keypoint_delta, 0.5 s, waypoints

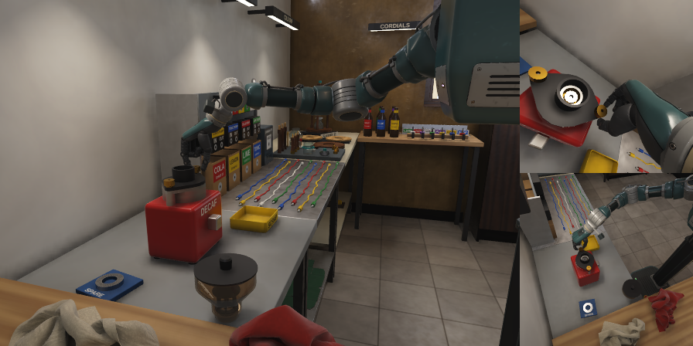R -177 231 1001, -1 100 -1, -95 -1 32, 14, tips 14 26 125, 15 68 125, 7 43 74, -10 40 66, -22 39 59. Base. Camera 1167, 0 25 97, 100 1 0

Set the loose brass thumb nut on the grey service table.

R499501495495500502504500499t500502500i500497500m500500500r500500500l500500500 B500500500
